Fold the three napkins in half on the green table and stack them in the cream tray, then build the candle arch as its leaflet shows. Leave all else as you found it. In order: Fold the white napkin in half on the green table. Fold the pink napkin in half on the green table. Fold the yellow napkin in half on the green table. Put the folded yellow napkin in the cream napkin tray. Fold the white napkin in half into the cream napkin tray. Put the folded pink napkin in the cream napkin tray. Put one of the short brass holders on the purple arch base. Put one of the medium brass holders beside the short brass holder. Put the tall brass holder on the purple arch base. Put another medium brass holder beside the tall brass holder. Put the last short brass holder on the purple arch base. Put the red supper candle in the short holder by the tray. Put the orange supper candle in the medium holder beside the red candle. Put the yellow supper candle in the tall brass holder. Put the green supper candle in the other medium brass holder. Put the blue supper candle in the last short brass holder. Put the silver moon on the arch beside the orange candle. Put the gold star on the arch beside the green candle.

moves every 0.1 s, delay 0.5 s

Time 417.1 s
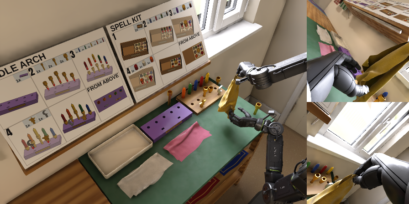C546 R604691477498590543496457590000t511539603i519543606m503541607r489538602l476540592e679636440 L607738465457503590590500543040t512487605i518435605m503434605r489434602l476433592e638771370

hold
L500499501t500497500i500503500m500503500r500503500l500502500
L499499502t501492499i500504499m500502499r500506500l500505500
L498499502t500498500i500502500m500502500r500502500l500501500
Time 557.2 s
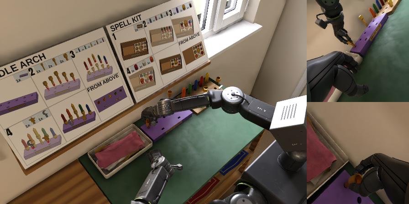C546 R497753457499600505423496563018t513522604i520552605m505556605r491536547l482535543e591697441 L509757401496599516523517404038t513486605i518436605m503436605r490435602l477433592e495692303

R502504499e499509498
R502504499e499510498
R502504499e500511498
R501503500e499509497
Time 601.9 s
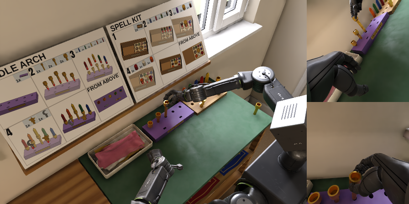C546 R522740477441579485473499596022t513522604i520557605m506557605r492536547l482535543e628688464 L509757401496599516523517404038t513486605i518436605m503436605r490435602l477433592e495692303

R501504500
R501504499e497499499
R502504499e496499499
R502504500e496499499
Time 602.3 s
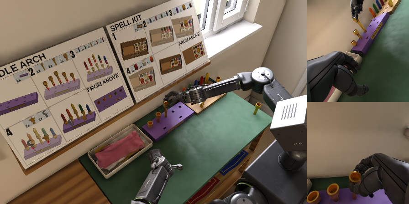C546 R522741477441580485473498596022t513522604i520557605m506557605r492536547l482535543e628689464 L509757401496599516523517404038t513486605i518436605m503436605r490435602l477433592e495692303

R502504500e499504500
R501504500e499505500
R501504499e499505500
R501503499
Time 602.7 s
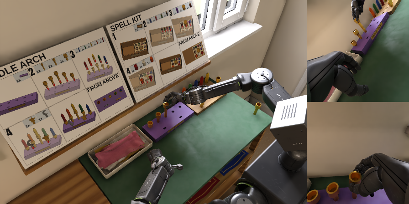C546 R522743477441580485473498596022t513522604i520557605m506557605r492536547l482535543e627690464 L509757401496599516523517404038t513486605i518436605m503436605r490435602l477433592e495692303

R501503499
R501503500
R501504500
R501505500
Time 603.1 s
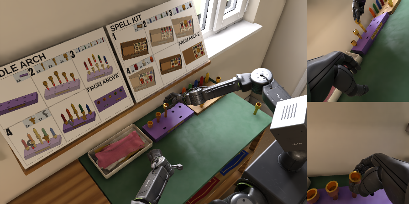C546 R522744477441580485473498596022t513522604i520557605m506557605r492536547l482535543e627690464 L509757401496599516523517404038t513486605i518436605m503436605r490435602l477433592e495692303

R501499500
hold
hold
hold
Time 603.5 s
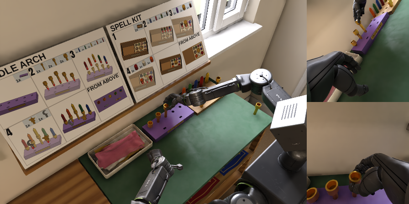C546 R522745477441579485473498596022t514522604i520557605m506557605r492536547l482535543e627691464 L509757401496599516523517404038t513486605i518436605m503436605r490435602l477433592e495692303

hold
hold
Rt500509498i499495499m499496499
Rt500502500i500499500m500499500
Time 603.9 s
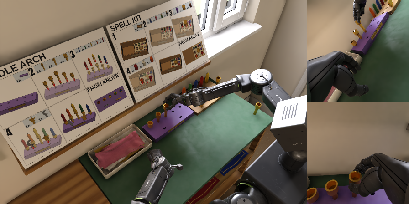C546 R522745477441580485473498596022t514522604i520557605m506557605r492536547l482535543e627691464 L509757401496599516523517404038t513486605i518436605m503436605r490435602l477433592e495692303

Rt500499500i500501500m500501500
Rt500499500i500501500m500501500
Rt500499500i500502500m500502500
Ri500501500
Rt500497500i500503500m500503500
Ri500503500r500499501l500500501
Rt499497500i500503500m500502500
Rt499498500m500502500r500500504l500499503
Rt499498500r500499504l501498505
